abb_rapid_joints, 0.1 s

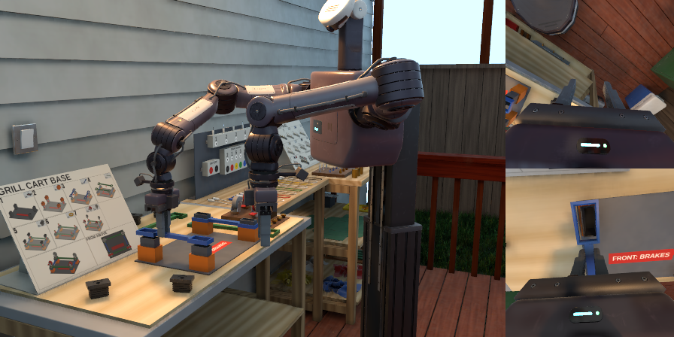R joints 94 9 -120 57 -66 19 7, 600 -100 108, 0 0 -100, -71 -70 0, 15. L joints 117 62 -123 112 -77 8 123, 438 304 195, 0 0 -100, 25 97 0, 52. Torso joints 799. Base. Camera 847 1399 564, -32 -93 -18, -94 33 0
T_ROB_R: MoveAbsJ [94.1,9.1,-120.2,57.4,-66.3,18.8,6.5], vmax, fine, tool0;
T_ROB_R: g_MoveTo 15.2;
T_ROB_L: MoveAbsJ [117.0,61.7,-123.2,111.8,-76.8,7.9,122.7], vmax, fine, tool0;
T_ROB_L: g_MoveTo 52.4;
Set_torso [799.4];
Set_base [0.0,0.0,0.0];

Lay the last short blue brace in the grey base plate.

T_ROB_R: MoveAbsJ [94.2,9.4,-120.1,57.9,-66.3,18.6,6.6], vmax, fine, tool0;
T_ROB_R: g_MoveTo 9.2;
Set_base [0.1,0.1,0.0];
